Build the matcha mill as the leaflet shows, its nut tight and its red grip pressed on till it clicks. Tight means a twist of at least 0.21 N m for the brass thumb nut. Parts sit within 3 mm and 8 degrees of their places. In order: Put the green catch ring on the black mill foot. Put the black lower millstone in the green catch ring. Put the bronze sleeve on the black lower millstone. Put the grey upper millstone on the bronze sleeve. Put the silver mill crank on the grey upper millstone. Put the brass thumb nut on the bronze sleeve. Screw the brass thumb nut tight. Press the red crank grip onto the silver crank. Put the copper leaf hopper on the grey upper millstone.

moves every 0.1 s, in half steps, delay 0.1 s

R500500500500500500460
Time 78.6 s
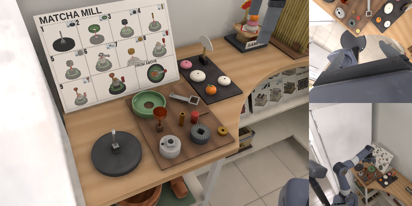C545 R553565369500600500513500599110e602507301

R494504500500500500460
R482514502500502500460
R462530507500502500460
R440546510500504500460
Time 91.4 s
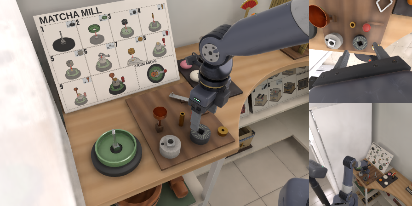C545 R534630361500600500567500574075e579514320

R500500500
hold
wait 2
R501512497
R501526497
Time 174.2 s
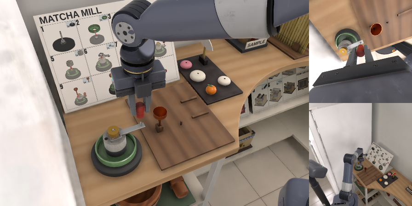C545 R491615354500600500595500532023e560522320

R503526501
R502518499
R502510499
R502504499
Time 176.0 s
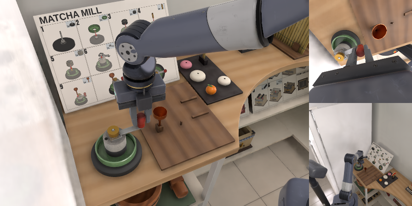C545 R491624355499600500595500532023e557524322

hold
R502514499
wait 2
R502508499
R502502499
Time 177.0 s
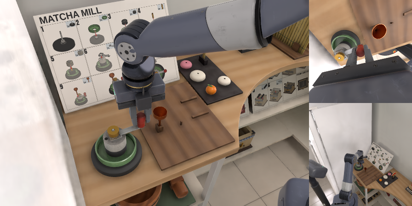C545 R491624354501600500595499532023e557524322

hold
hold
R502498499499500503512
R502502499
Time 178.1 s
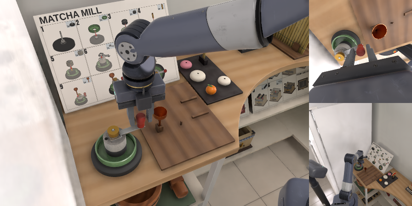C545 R491624354500600500595500532035e557524322

R505468502
R515448512
R530440526500502500523
R549464544500504500500
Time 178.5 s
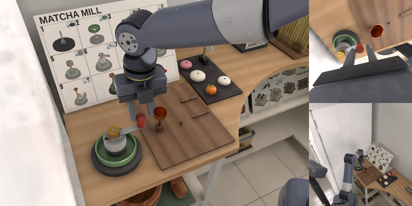C545 R493618356500600500595500532035e560522321

R561494555500508500500
R546514541
R524520521499504498500
R509514508
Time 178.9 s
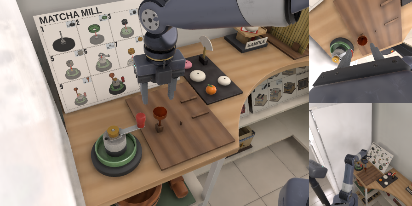C545 R503615366499600500596501528058e566520324

hold
R502500499
hold
R502500499
R502510499
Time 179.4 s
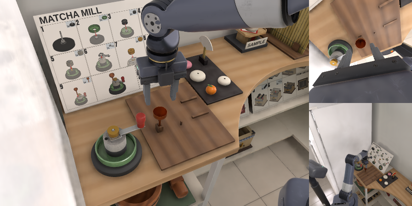C545 R504617367500600500596500527058e566520325

R503524501
R503542501
R502554499
R502554499
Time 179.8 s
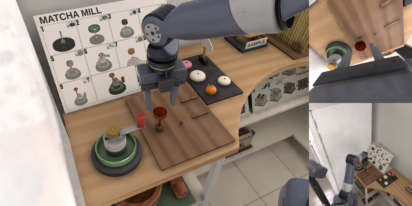C545 R504624367500600500596500527058e564522326

R502544499
R502528499
R502516499
R502508499
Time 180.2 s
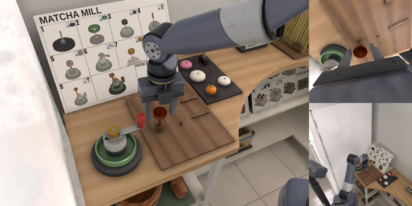C545 R504632367500600500596500527058e560525328

hold
hold
R500498500501500502469
hold
R502498499
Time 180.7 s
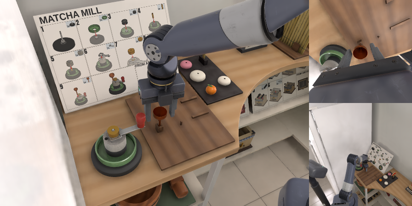C545 R504633367500600500596500527054e560525329

hold
hold
hold
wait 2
R502484499
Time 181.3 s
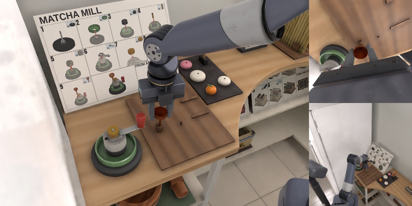C545 R504633367500600500596500527038e560525329

R500464500
R500436500
R499408498
R491386492499502498500
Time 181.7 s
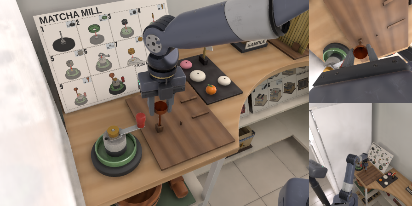C545 R504625367499600500596501527038e563522326

R476376485499504498500
R446392466500508500500
R419420448500512500500
R398456436500512500500
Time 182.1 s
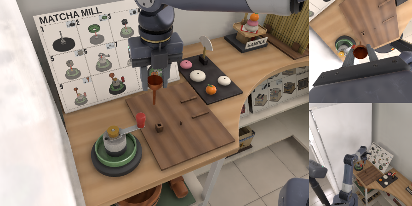C545 R498600363500600500597500524038e567518321

R390488432500514500500
R402518436498514501500
R424536450499512503500
R456538471
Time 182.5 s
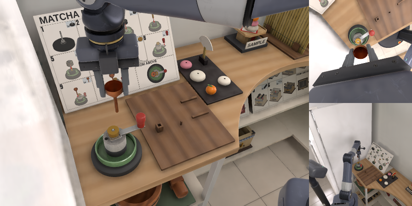C545 R476596348501600500599499514038e553526318

R483534487
R499518498
R503504501500502500500
R503500501
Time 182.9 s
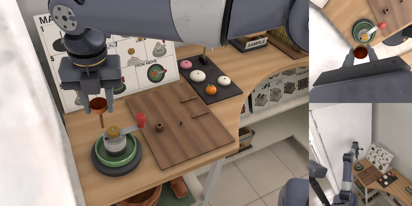C545 R470603344499600500599501511038e548529317

hold
R502500499
R502506499
R504516499
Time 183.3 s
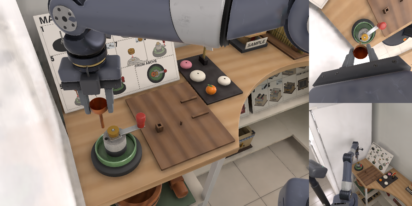C545 R470603344500600500600500510038e548529317

R504528499
R504536499499500498500
R502534499
R503526501
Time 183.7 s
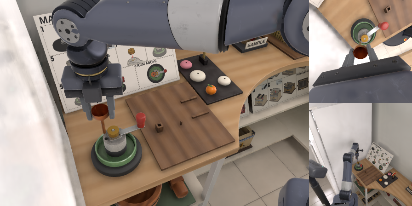C545 R470609344501600500600499510038e547530318

R504516501
R503510501
R502506499
R502504499
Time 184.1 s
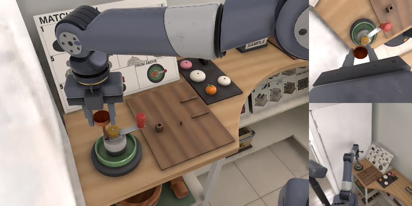C545 R470614344501600500600499510038e546531318

R502504499
hold
R502500499
R502500499
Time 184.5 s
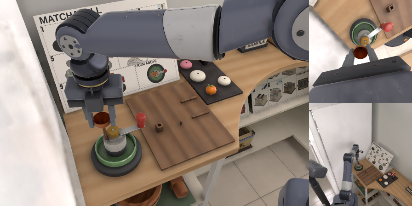C545 R470615344501600500600499510038e546532318

hold
hold
hold
R502502499
R502506499
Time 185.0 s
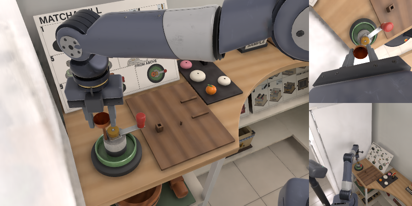C545 R470615344501600500600499510038e545532318

R502510499
R502510499
R502508499
R502506499
